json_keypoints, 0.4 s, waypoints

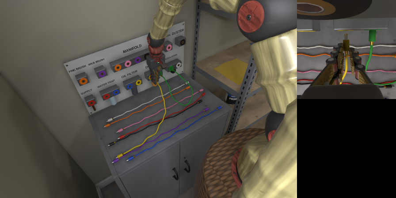R 747 34 148, 17 3 -99, 17 -99 0, 12. Base. Camera -45 309 781, 71 -19 -68, -36 -93 -11
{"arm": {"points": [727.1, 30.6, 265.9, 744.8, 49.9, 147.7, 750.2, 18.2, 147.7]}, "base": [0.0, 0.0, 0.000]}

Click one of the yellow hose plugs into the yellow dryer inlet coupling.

{"arm": {"points": [741.2, 32.7, 266.3, 760.5, 46.3, 148.2, 763.9, 26.3, 148.2]}, "base": [0.1, 0.0, 0.000]}
